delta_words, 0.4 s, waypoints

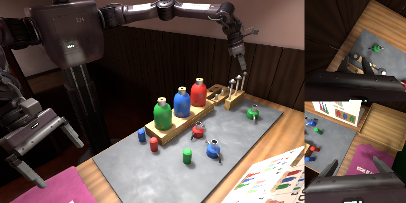R -249 330 284, 42 89 -16, -36 0 -93, 110. L 444 364 866, 37 91 -16, -41 0 -91, 40. Base. Camera 585, -4 53 85, 100 8 0

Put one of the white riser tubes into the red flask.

R right 0 tipaway 0 L right 10 down 28 near 6 B500500500
